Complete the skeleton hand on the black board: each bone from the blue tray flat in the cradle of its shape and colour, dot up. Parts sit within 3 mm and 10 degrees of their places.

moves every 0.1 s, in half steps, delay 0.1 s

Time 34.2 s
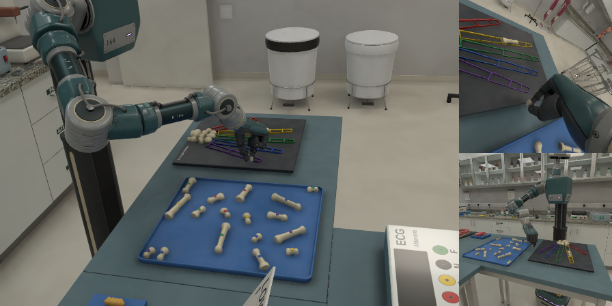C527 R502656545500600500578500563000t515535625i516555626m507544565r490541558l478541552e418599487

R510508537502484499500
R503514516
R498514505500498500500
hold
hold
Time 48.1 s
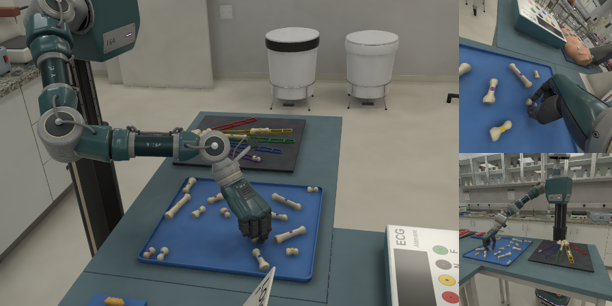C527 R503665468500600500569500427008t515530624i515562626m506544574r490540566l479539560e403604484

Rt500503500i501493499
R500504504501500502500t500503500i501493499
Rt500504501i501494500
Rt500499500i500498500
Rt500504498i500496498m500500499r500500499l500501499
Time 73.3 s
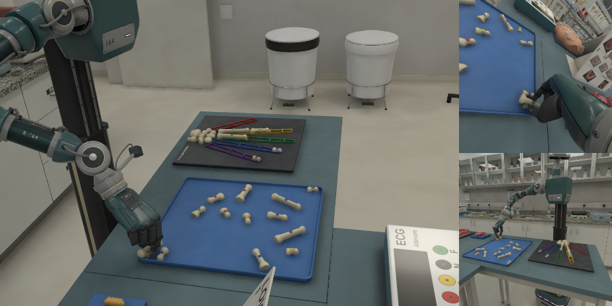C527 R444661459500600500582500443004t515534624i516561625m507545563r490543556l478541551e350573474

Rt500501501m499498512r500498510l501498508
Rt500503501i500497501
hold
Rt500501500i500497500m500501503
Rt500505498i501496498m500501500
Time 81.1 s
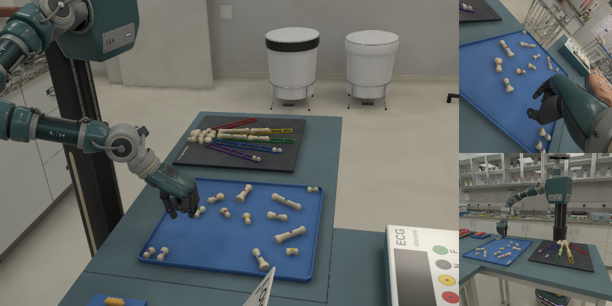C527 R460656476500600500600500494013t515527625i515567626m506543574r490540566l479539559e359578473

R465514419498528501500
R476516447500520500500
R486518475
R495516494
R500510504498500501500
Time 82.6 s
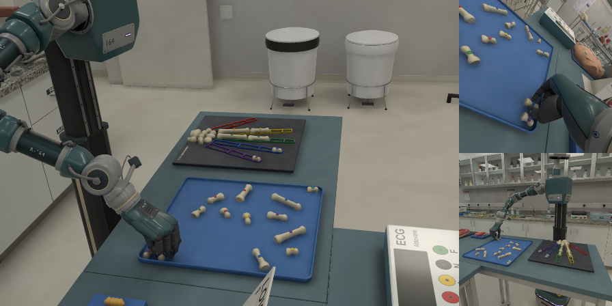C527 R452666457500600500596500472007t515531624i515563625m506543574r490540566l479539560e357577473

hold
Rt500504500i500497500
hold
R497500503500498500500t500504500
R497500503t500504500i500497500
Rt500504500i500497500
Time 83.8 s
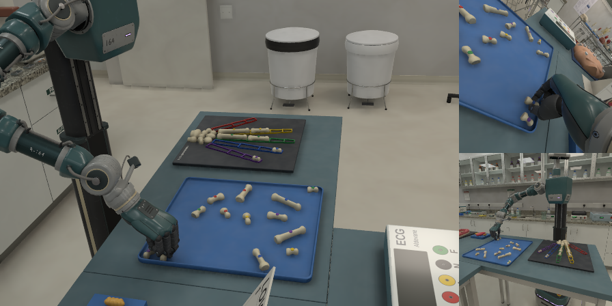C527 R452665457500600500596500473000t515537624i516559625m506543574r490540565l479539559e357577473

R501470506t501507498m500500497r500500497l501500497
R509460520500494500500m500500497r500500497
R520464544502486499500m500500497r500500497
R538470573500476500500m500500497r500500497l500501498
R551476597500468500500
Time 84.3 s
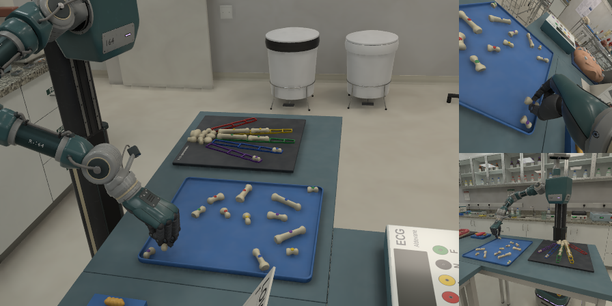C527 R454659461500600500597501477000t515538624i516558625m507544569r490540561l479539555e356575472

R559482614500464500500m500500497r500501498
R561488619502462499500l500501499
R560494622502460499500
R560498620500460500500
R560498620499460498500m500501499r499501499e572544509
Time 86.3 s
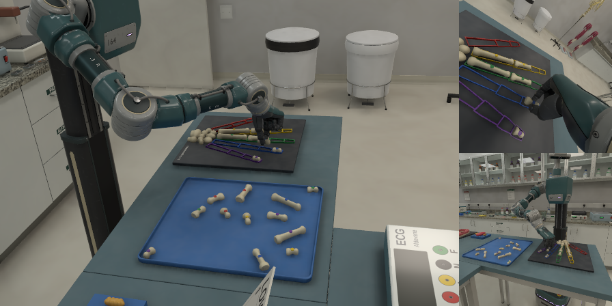C527 R514657572500600500548501588000t515538624i516558625m507545565r490541558l479541553e436603506

R498510501500500500500
hold
hold
R499500503
hold
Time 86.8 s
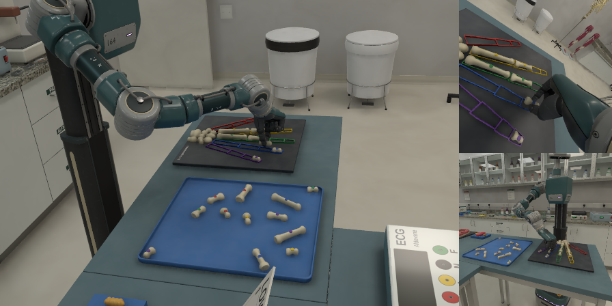C527 R515659573500600500547500588000t515538624i516558625m507545565r490541558l479541553e437604507

R498504501500496500500
R500508500500492500500
R500514500500492500500
R499516503
R497514503
R499508503
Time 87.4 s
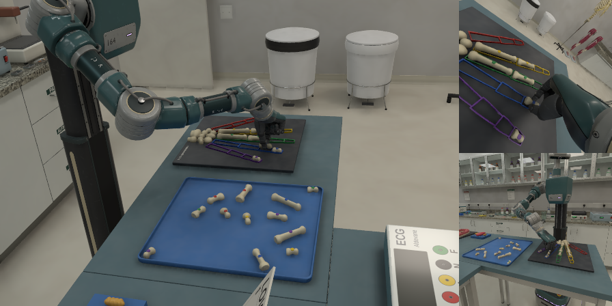C527 R515661572500600500543500590000t515538624i516558625m507545565r490541558l479541553e437605509

R499504503
hold
hold
Rt501504499i501497499
Rt501500500i500500501
Rt500499500i500501500
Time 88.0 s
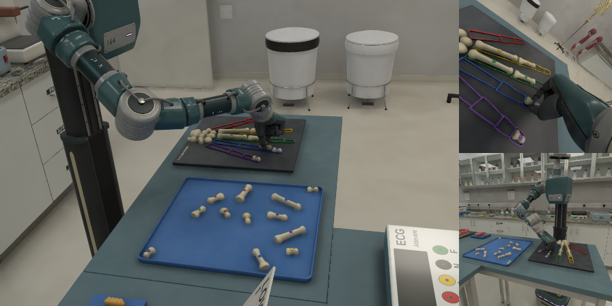C527 R515662572500600500543500590000t515538624i516558625m507545565r490541558l479541553e437605509

Rt500498500i500501500
Rt500498500i500502499
R499498503t500497500i499503500
R498484501t500492500i499507500m500500502r500500502l500500502
R497470499t499491500i499505500r500500504l500499502
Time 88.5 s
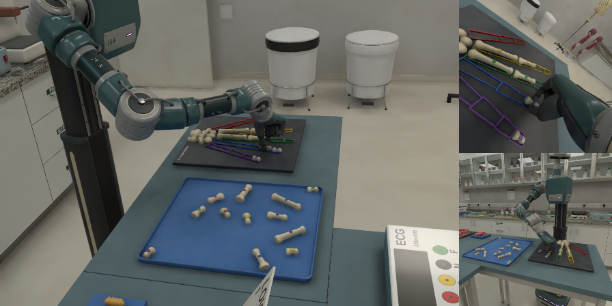C527 R515662572500600500543500590002t515535624i516561625m507545565r490541558l479541553e437605509

R488470483499508498500t500495500i500502500m500498505r500499503l501497503
R474478463499518498500t500499500m500499504r500500502l501498503
R456486432500530500500r500500502l501499503
R442488408500540500500m500500502r500500502e417494419
R433492392500546500500m499500502r500500502l500500502
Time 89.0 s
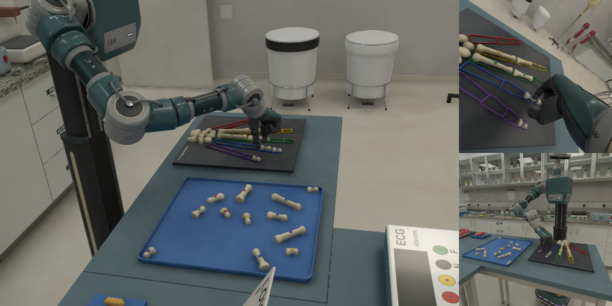C527 R510656565501600500553500585011t515529624i515565625m507543570r490541562l479539557e430604500

R429494389500550500500m499500502r500500502
R429498389501550502500m500500502r500500502
R432500390499550503500m500500502r500500502l500501501
R431502389499550503500m500500502
R429500389500550500500m500500502
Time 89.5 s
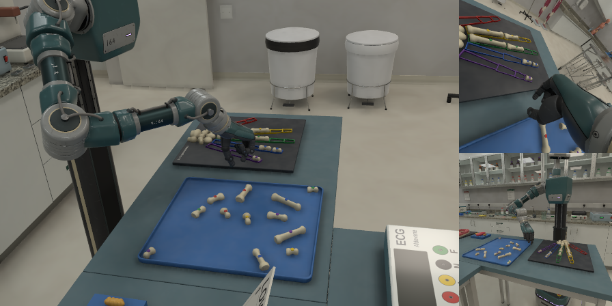C527 R494655538501600500582499558010t515529624i515565625m506543572r490541565l479538559e401601482

R429500388500550500500
R429500388498550501500r500499500
R431500389498550501500
R431500389498550501500
R431500389499550503500
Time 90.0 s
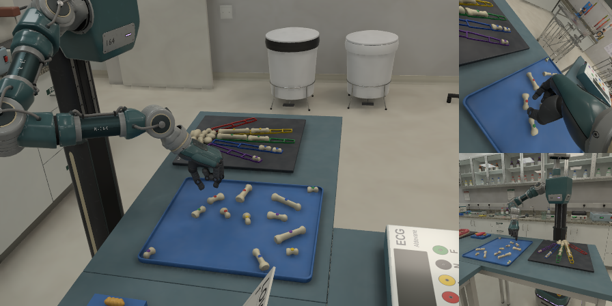C527 R473655506500600500599500512010t515529624i515565625m506543574r490540566l478539559e373592475

R431500389501550502500e431436490
R430502387500550500500
R429504388498550501500
R432508395498548501500
R440512402498544501500
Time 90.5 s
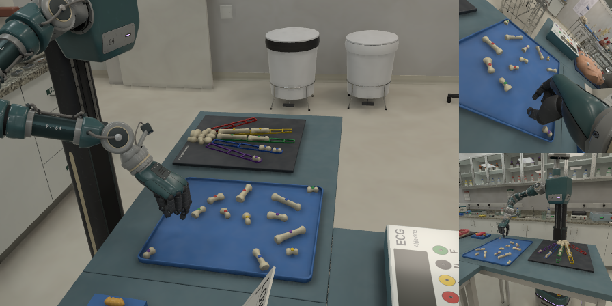C527 R455656476500600500595500467010t515529624i515565625m506543574r490540566l478539559e355577473

R452514423498534501500
R468516449498524501500
R483516477500512500500
R495516494
R499510503
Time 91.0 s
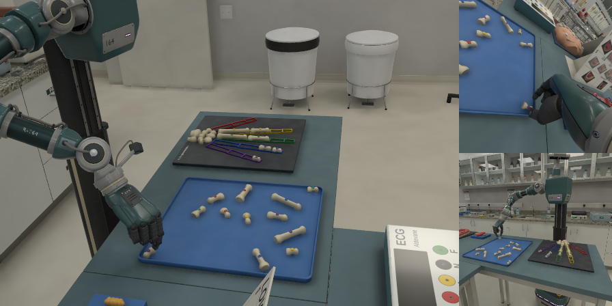C527 R444660459500600500582500443010t515529624i515565625m506543574r490540566l478539559e351571474

R500504504
hold
hold
R499502503t500502500i500498500
R499506503t500505499i500495499m500501499
R500510504t500502500i500498500m500501500
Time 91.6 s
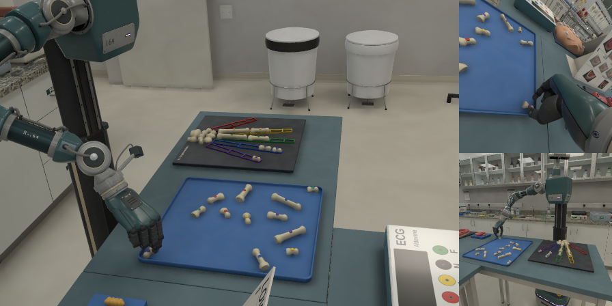C527 R444662459500600500582500443009t515530624i516564625m506543574r490540566l478539559e351573474

R500510504t500502500i500498500
R499510503t500505499i500495499m500500498r500501498l501500498
R499510503t500499500i500499500m500500501r500500501l501500500
R499512503t500503499i500496499m500500499r500500499
R499510503t500498501i500502501m500500501r500500501
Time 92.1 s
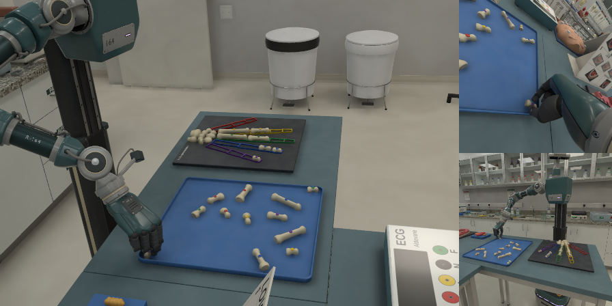C527 R444665459500600500582500443003t515533624i516559625m507544573r490540565l479539559e352575474

R499506503l500500501
hold
Ri499503501
hold
Rt500501500i500501500
Rt500504500i501496500
hold
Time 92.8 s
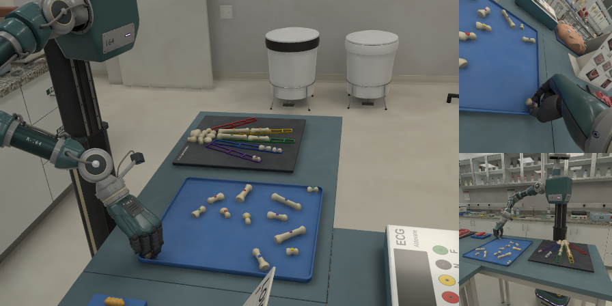C527 R444666459500600500582500443002t515534624i516559625m507544574r490540566l479539560e352576474

Rt499504500
Rt500503499i500498499
Rt501507497i501494497m500500497r500500497l500500497
hold
Rt501507498i501493498m500500497r500500497
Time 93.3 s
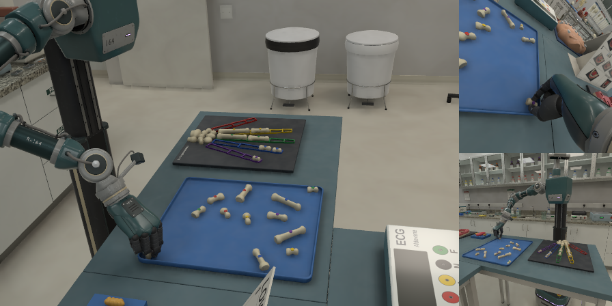C527 R444666459500600500582500443000t515536624i516557625m507544573r490540565l479539559e352576474

Rm500500497r500500497l501501498
Rm500500497l501501498
R499500503m500500497r500500497l501501498
R499488503m500500497r500500497l500500498
R500472504
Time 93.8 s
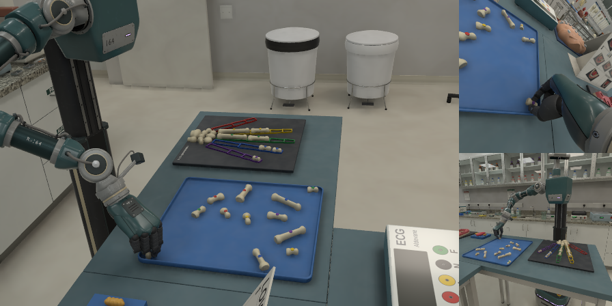C527 R444666459500600500582500443000t515536624i516557625m507544568r490540561l479540555e352576474

R508462516498494501500i501493498m500500497r500501498l500500498
R517464536500486500500
R534470568500474500500
R550474594500464500500
R560482611500456500500t501507498r500501499l500501499
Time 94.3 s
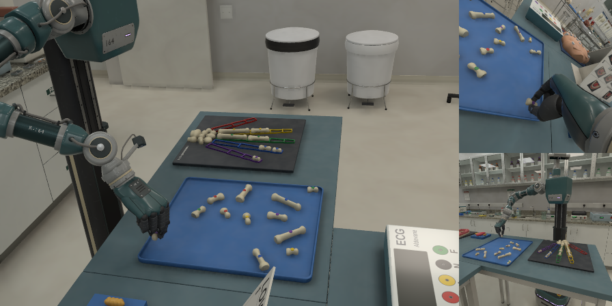C527 R449658468500600500589500455000t515536624i516556625m507544565r490541558l479540553e352573474

R562488615500454500500e541542499
R561494619500454500500
R561496619502452499500
R560498620502452499500
R561498617500454500500
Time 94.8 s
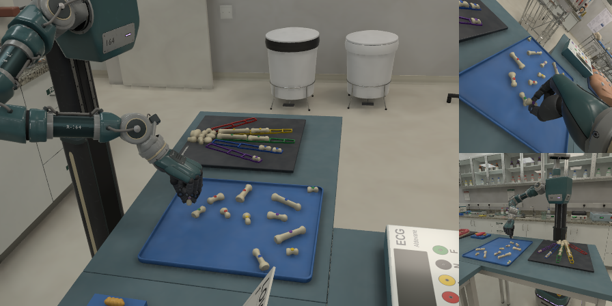C527 R464656494499600500600501490000t515536624i516556625m507544565r490542557l478541552e363586474

R561498619500454500500
R563498618502452499500
R563498618501452497500e595536520
R561500619499454498500
R561500617500454500500
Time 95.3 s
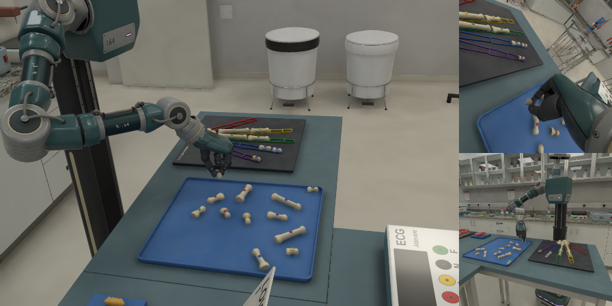C527 R482656527500600499593500536000t515536624i516556625m507544565r490542557l478541552e386599478

R561500617500454500500
R559500614502454499500
R555502609502456499500
R545504587502466499500
R530506561499478498500
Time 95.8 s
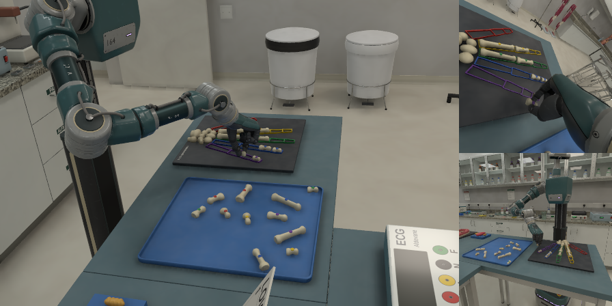C527 R498656556500600500571500570000t515536624i516556625m507544565r490542557l478541552e414605489

R515508533499488498500
R504514514
R499512503
hold
hold
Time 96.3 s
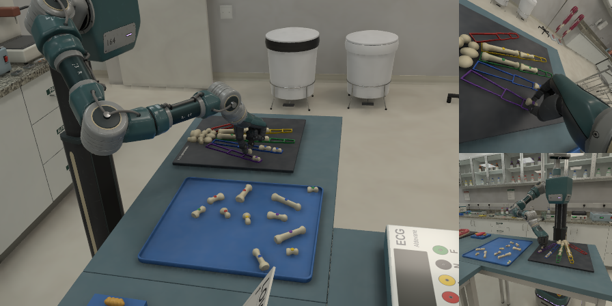C527 R501659561500600500566500575000t515536624i516556625m507544565r490542557l478541552e421606495

hold
R499504503
R499508503
R499512503
R501514502
R499512503
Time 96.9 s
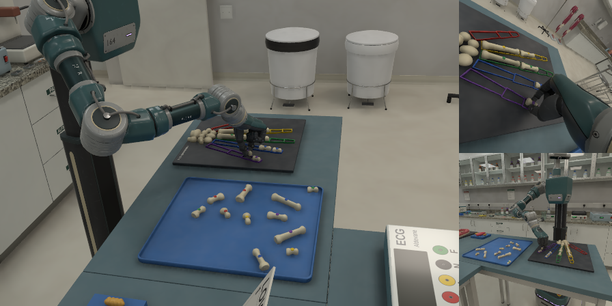C527 R501661561500600500566500575000t515536624i516556625m507544565r490542557l478541552e420607495

R499508503
R499504503
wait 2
Rt501505499i501495499
Rt500502500i500498500
Rt500499500i500501500
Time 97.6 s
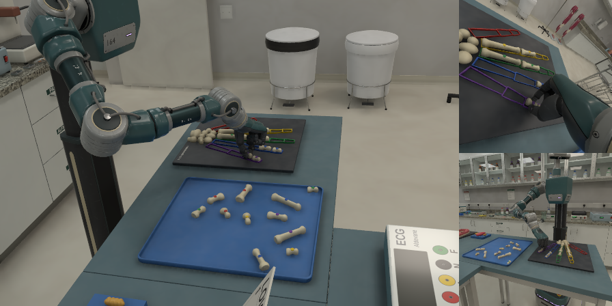C527 R502662561500600500566500575000t515536624i516556625m507544565r490542557l478541552e420607496

Ri500502500
Rt500498499i500502499
R499498503t500498500i499503500
R499484503500498500500t500494500i499507500m500500502r500500501l500499501
R497470499500496500500t500491500i499510500r500499502l501498503
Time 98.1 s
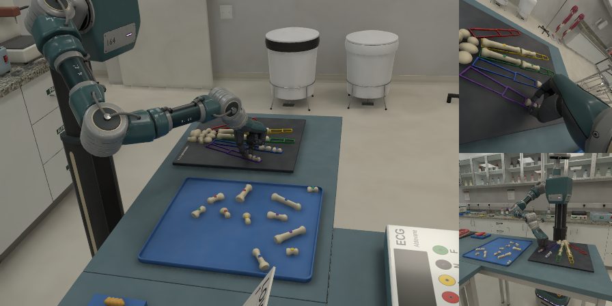C527 R501662561500600500566500575003t515533624i516559625m507544564r490542557l478541552e420607496

R491468484500488500500m500499507r500499506l501497503
R481478464501474502500l500499505
R466486436501454502500m499501504l500500504
R455488411500438500500m499500502r500500502
R448490396500426500500m500500502r500500502l500500502
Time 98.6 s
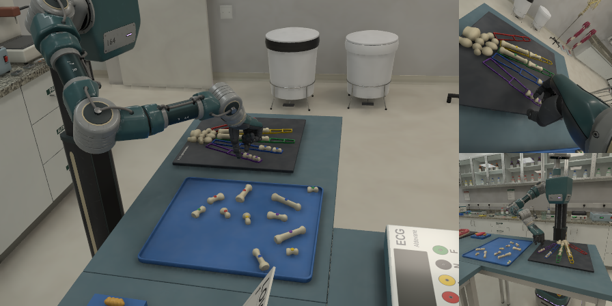C527 R496656552500600500546500589016t515525624i515569625m506544571r490541563l478539558e418602490

R444494393500422500500m500500502
R444496393501420502500m500500502r500500502
R444498392501420502500e498470481
R445502389501420502500m500500501r500499501e501470484
R443506390498422501500e507472486
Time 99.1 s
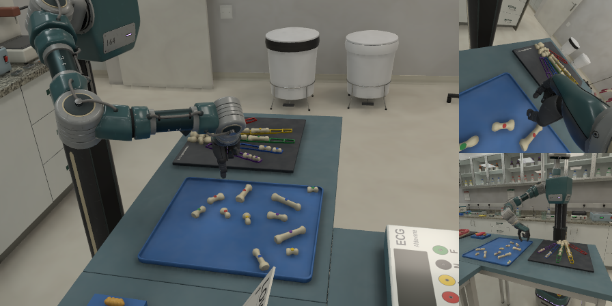C527 R483655526501600500485500599016t515525624i515569625m506543574r490541566l478539559e414594482

R445508395498424501500
R450510402498430501500
R461514425499444503500
R472516449499462503500
R485520476496480502500
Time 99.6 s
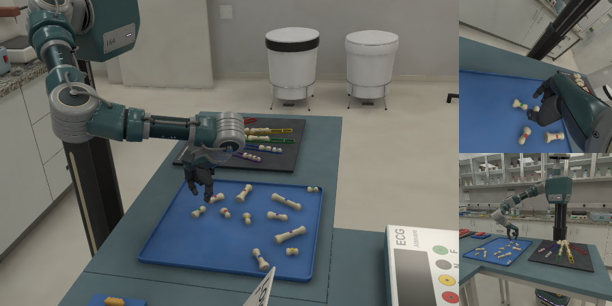C527 R470658500501600501428500570016t515525624i515569625m506543574r490540566l478539559e413589479

R492518493496492502500
R499512503498498501500
hold
R499500503
hold
R499500503t500502500i500498500
R499512503t500504500i500496500
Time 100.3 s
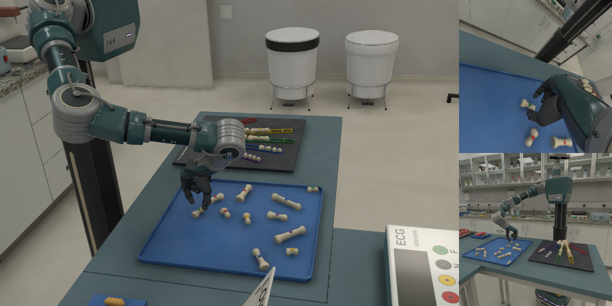C527 R469661497500600500424500565016t515525624i515569625m506543574r490540566l478539559e414590480

R500526504i500496500
R500526504t500504500i500496500
R499516503t500503500i500496500
Rt500503500i500496500
R497502503t500503500i500495500
